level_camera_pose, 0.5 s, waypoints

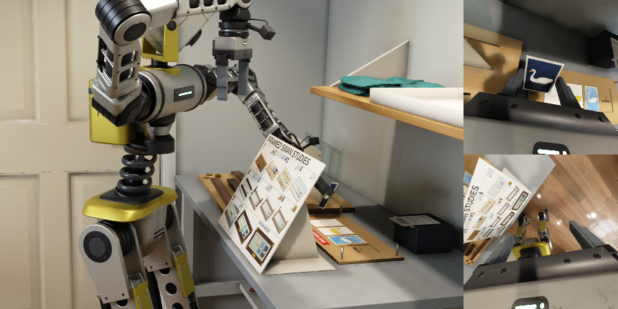R 7 166 1493, 0 100 0, -37 0 -93, 110. L 300 516 1999, 70 71 -4, 14 -20 -97, 63. Base. Camera 600, 1 20 98, 100 -3 0
R502541623500600500463500407110 L575629750570571496514480403063 B500500500

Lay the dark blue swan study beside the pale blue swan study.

L586634723522596482516478404059
